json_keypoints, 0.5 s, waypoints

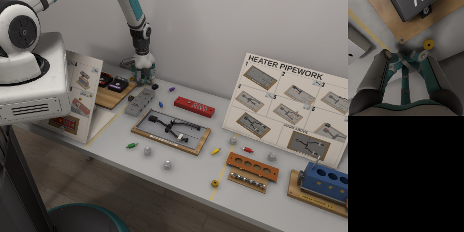R 476 441 18, 7 7 -99, 64 76 11, 20, tips 0 -17 146, 14 -4 144, 13 13 145, -13 14 146, -14 -4 144. Base. Camera 208 -659 733, 28 72 -64, 95 -32 6
{"arm": {"points": [467.0, 431.9, 137.5, 463.1, 425.4, 16.1, 488.8, 456.4, 20.3], "thumb": [0.0, -17.4, 145.6], "index": [13.8, -4.3, 143.6], "middle": [12.9, 13.3, 145.3], "ring": [-12.8, 13.7, 145.9], "little": [-14.0, -4.4, 143.9]}, "base": [0.0, 0.0, 0.000]}

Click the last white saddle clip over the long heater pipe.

{"arm": {"points": [467.4, 432.2, 137.7, 460.1, 421.6, 15.7, 492.4, 460.5, 21.0], "thumb": [0.0, -22.9, 145.6], "index": [18.7, -6.5, 143.5], "middle": [16.0, 18.3, 145.5], "ring": [-15.3, 18.3, 146.0], "little": [-18.7, -6.6, 143.8]}, "base": [0.1, 0.0, 0.000]}
